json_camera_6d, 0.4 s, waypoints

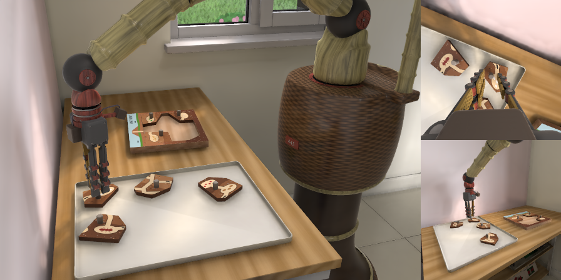R -280 106 1001, -2 90 43, -65 -34 68, 31. Base. Camera 594, 1 -90 -44
{"arm": {"position": [-0.280, 0.106, 1.001], "rotation": [-0.761, 0.266, -0.592, -0.648, -0.338, 0.682], "gripper": 0.031}, "base": [0.000, 0.000, 0.000]}

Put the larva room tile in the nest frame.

{"arm": {"position": [-0.280, 0.123, 1.011], "rotation": [-0.761, 0.267, -0.592, -0.649, -0.338, 0.682], "gripper": 0.007}, "base": [0.000, 0.000, 0.000]}
